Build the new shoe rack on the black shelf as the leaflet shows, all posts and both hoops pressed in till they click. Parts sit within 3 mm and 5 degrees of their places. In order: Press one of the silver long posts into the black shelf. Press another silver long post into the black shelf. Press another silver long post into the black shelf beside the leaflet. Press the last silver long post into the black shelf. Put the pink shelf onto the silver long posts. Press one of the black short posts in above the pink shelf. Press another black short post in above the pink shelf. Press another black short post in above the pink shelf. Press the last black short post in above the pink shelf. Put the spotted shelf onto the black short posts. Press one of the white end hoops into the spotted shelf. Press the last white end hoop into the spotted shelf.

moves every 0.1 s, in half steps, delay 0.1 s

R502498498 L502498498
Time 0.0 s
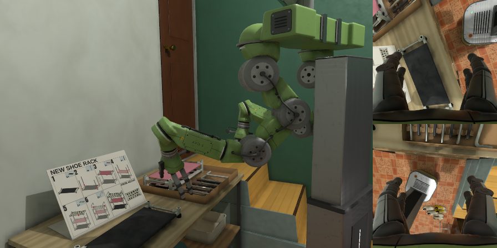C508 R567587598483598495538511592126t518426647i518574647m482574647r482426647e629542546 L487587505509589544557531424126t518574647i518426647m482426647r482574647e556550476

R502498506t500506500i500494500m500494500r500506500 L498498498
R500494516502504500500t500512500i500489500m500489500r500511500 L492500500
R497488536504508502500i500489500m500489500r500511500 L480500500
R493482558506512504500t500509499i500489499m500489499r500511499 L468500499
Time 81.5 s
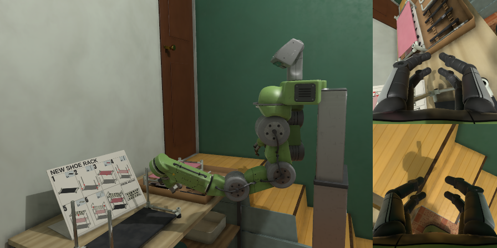C508 R631614722501583556600500498040t518472647i518528647m482528647r482472647e629596617 L482610566515563577550562439015t519515647i518485646m482485647r482515647e547592506

L524498514478528518500
L524498514478526518500
L526498514480526516500
L528498516480528516500
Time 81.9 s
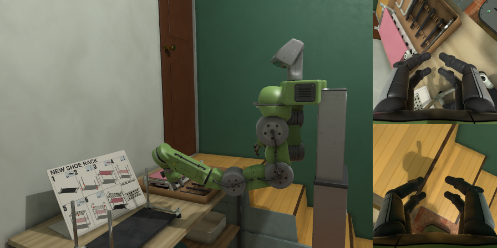C508 R631614722501583556600500498040t518472647i518528647m482528647r482472647e629596617 L487610569520576562529556422015t519515647i518485646m482485647r482515647e545589510

L528500518480528518500
L528502520480526518500
Re500502500 L528502522478526518500e510476524
L530502525478526516500
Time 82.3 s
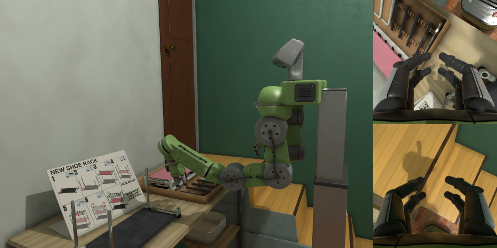C508 R631614722501583556600500498040t518472647i518528647m482528647r482472647e629596617 L493611573521586546506546411015t519515647i518485646m482485647r482515647e546586515

L532504529480526516500
L531508531480528518500
L531508537480528518500
L531512543480526518500
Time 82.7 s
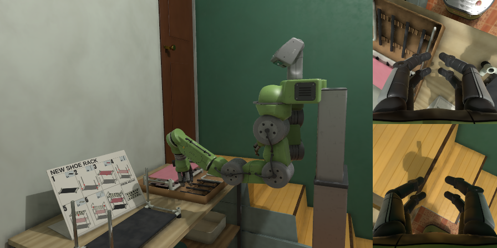C508 R631614722501583556600500498040t518472647i518528647m482528647r482472647e629596617 L499613579516595528483531406015t519515647i518485646m482485647r482515647e548582521

L529516551480526516500
L525520556480526516500
L519528562480526518500
L513534566482524516500
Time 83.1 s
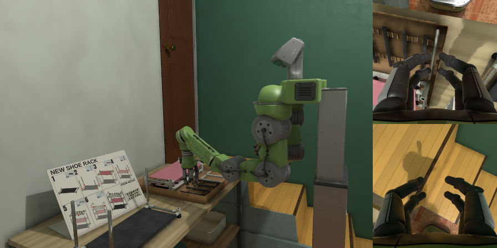C508 R631614722501583556600500498040t518472647i518528647m482528647r482472647e629596617 L505617590509599510462513408015t519515647i518485646m482485647r482515647e550582530

L509538556486518512500
L503536542492512510500
L502530522498508506500
L500520506
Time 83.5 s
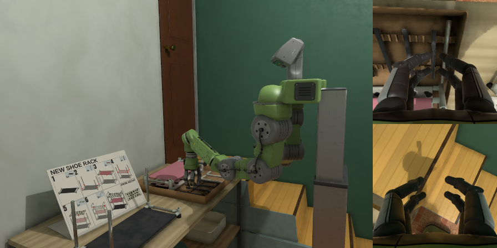C508 R631614722501583556600500498040t518472647i518528647m482528647r482472647e629596617 L506625601501600499450500413015t519515647i518485646m482485647r482515647e549585541

L500510498502500502500
hold
hold
hold
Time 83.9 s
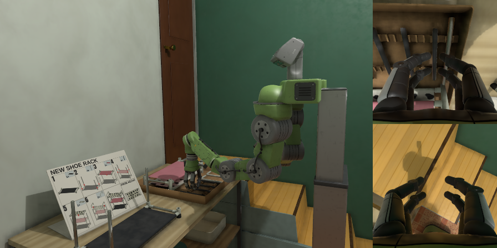C508 R631614722501583556600500498040t518472647i518528647m482528647r482472647e629596617 L506627601500600500450500414015t519515647i518485646m482485647r482515647e549587542

L500508498
L498516498
L500524498e502508500
L500528498e502508498
L500530498e502510496
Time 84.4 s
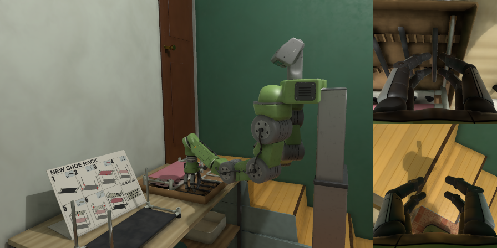C508 R631614722501583556600500498040t518472647i518528647m482528647r482472647e629596617 L506630602500600500450500413015t519515647i518485646m482485647r482515647e550589542

L500528498
L502520498
L502512498
L502506496
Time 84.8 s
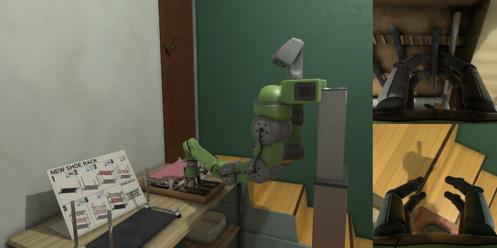C508 R631614722501583556600500498040t518472647i518528647m482528647r482472647e629596617 L506636602500600500450500413015t519515647i518485646m482485647r482515647e550591541

hold
L500502496
Lr500502500
hold
Lr500503501
L500502498
Lt500497500i500502500m500503500r500500501
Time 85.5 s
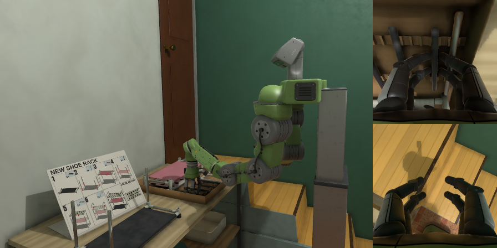C508 R631614722501583556600500498040t518472647i518528647m482528647r482472647e629596617 L506637602500600500450500414015t519515647i518485646m482485647r482514646e550591541

Lt500495500i500504500m500505500r500497501
L500502496t500495500m500505500r500496500
Lt500495500i500505500m500501500r500499500
Lt500497498i500505498m500506497r500496498
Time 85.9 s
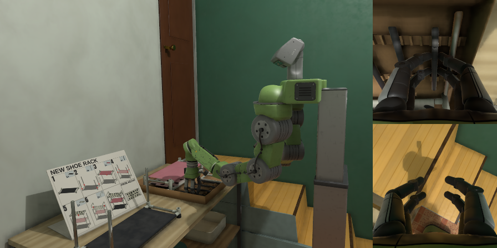C508 R631614722501583556600500498040t518472647i518528647m482528647r482472647e629596617 L506637602500600500450500413009t519512647i518487647m482487647r482512647e550591541

Lt500491495i500514494m500515493r500487494
Lt500486493i500522489m500523489r500479490
Lt500485492m500523488r500478489
Lt500485493i500521489m500523489r500479490
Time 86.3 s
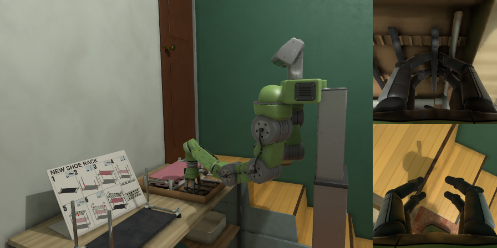C508 R631614722501583556600500498040t518472647i518528647m482528647r482472647e629596617 L506637602500600500450500413006t519510646i518488646m482488646r482510646e550591541

L500496496
L500490498
L502480500
L504472504
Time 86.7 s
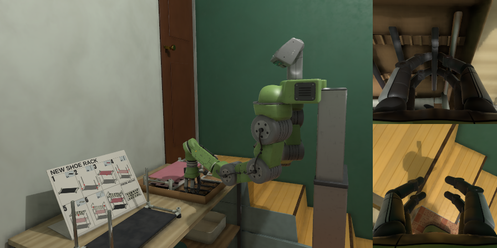C508 R631614722501583556600500498040t518472647i518528647m482528647r482472647e629596617 L505636602500600500450500413006t519510646i518488646m482489646r482511646e550591541

L510476512
L516486522
L518494528
L516500526
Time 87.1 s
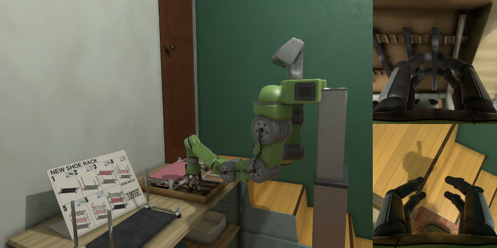C508 R631614722501583556600500498040t518472647i518528647m482528647r482472647e629596617 L508632605500600500450500414006t519510646i518488646m482489646r482511646e550588543

L512510516
L506518506
L502518500
L500516498
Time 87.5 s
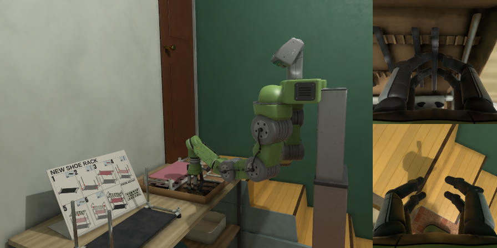C508 R631614722501583556600500498040t518472647i518528647m482528647r482472647e629596617 L510635609500600500450500413006t519510646i518488646m482489646r482511646e551588545

L502510498
L502506498t500489495i500516492m500517492r500484492
Lt500496499i500506498m500506498r500494498
Lt500501500i500499500m500499500r500501500
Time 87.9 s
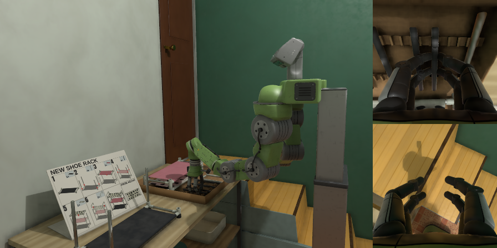C508 R631614722501583556600500498040t518472647i518528647m482528647r482472647e629596617 L510637609500600500450500413006t519510646i518488646m482489646r482511646e551589545

Lt500501500i500499500m500499500r500501500
Lt500502500i500498500m500498500r500502500
Lt500502500i500498500m500498500r500502500
Lt500503500i500497500m500497500r500503500
Lr500502500
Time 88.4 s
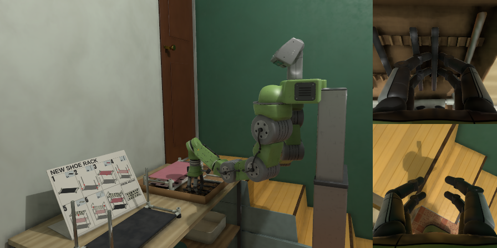C508 R631614722501583556600500498040t518472647i518528647m482528647r482472647e629596617 L510637609500600500450500413011t519513646i518486646m482486646r482513646e551590545

hold
Li500498500m500498500
Lm500498500
Li500498500m500497500
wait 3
L500492498
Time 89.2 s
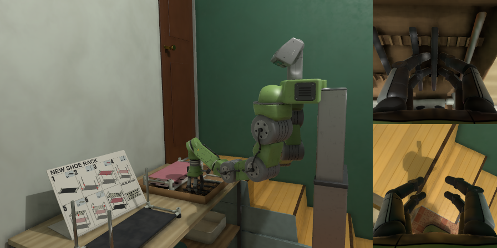C508 R631614722501583556600500498040t518472647i518528647m482528647r482472647e629596617 L510637609500600500450500413015t519515646i518484646m482484646r482515646e551590545

L500484498
L500472498498500502500
L500464496496500502500i500501501m500501501
L498460494492500506500t500497499i500503499m500504499r500496499
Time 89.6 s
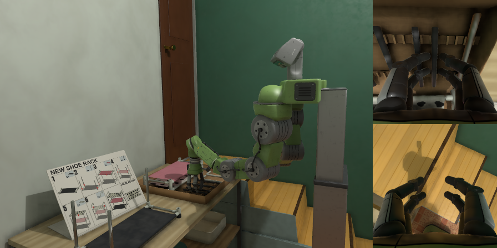C508 R631614722501583556600500498040t518472647i518528647m482528647r482472647e629596617 L510633609500600499450499413016t519515646i518483646m482483646r482515646e551588545

L498464490484500508500t499500500i500501500m500501500r500500501
L496472488476500512500t500501500i500501500m500501500
L494482486472500516500r500502501
Re500502502 L492486484470500517500e507466530
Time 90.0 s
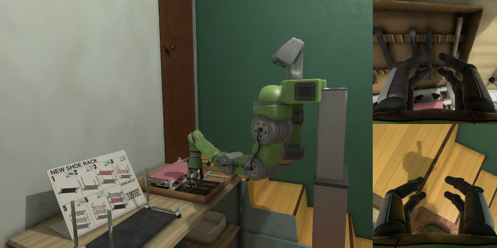C508 R631614722501583556600500498040t518472647i518528647m482528647r482472647e629596617 L508627607493599486451485414015t518515646i518484646m482484646r482515647e551582549

Re500504502 L494490482470500517500e508464528
L492494482470500517500
L492500480472500518500
L492508480478500514500
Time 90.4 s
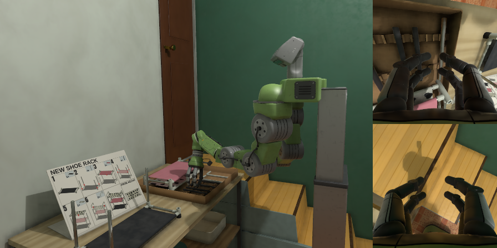C508 R631614722501583556600500498040t518472647i518528647m482528647r482472647e629596618 L506625603481592465454460421015t519516646i518485646m482484646r482515647e552576555

L492514480486500510500
L492516484492500506500
L496514488
L498508492
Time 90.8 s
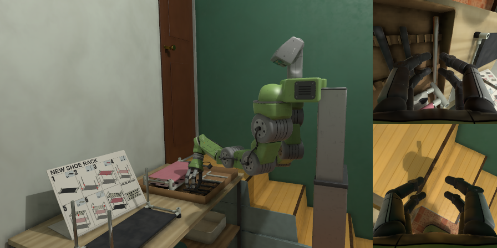C508 R631614722501583556600500498040t518472647i518528647m482528647r482472647e629597618 L504628599475587456457450425015t519516646i518485646m482484646r482515647e553577557

hold
hold
Re500512508 L500506494
L496514488
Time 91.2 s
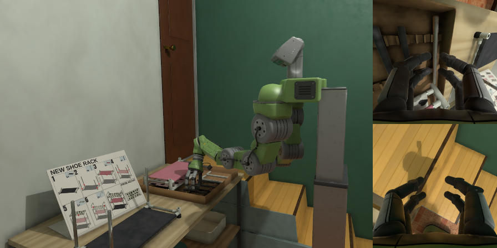C508 R631614722501583556600500498040t518472647i518528647m482528647r482472647e629597618 L504629599475587457457450425015t519516646i518485646m482484646r482515647e553578556

Re500508506 L494522484e498510492
L492522484e498502490
L492526482e498506490
Re500500500 L494522486e498506492
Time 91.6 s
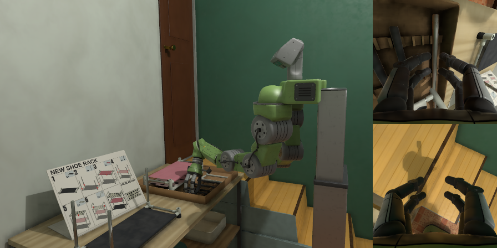C508 R631614722501583556600500498040t518472647i518528647m482528647r482472647e629598618 L503634596475587456457450425015t519516646i518485646m482484646r482515647e553580555

L496516490
L498510492
L498508492
Lr500501500
